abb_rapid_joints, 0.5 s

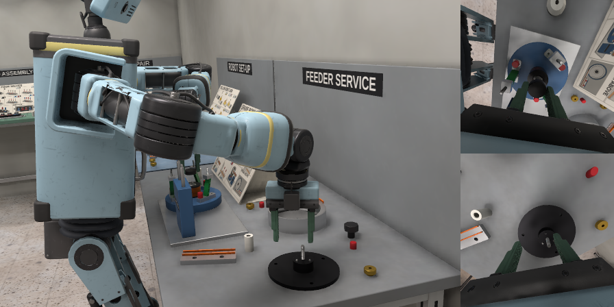R joints 83 74 -93 104 -98 75 -33, 387 -433 77, -1 0 -100, 90 -43 -1, 64. L joints 95 14 -101 128 81 -82 26, 236 16 134, 0 0 -100, 100 2 0, 35. Torso joints 515. Base. Camera 57 -1256 494, 23 94 -24, 97 -25 -6
T_ROB_R: MoveAbsJ [82.6,73.5,-92.7,104.0,-98.2,74.9,-33.1], vmax, fine, tool0;
T_ROB_R: g_MoveTo 64.0;
T_ROB_L: MoveAbsJ [95.5,14.2,-100.9,128.0,80.8,-82.4,25.7], vmax, fine, tool0;
T_ROB_L: g_MoveTo 34.7;
Set_torso [515.4];
Set_base [0.0,0.0,0.0];

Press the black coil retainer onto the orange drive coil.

T_ROB_R: MoveAbsJ [81.6,73.5,-92.5,98.6,-97.5,73.5,-42.3], vmax, fine, tool0;
T_ROB_L: MoveAbsJ [95.5,14.2,-100.9,128.0,80.8,-82.4,25.6], vmax, fine, tool0;
T_ROB_L: g_MoveTo 24.8;
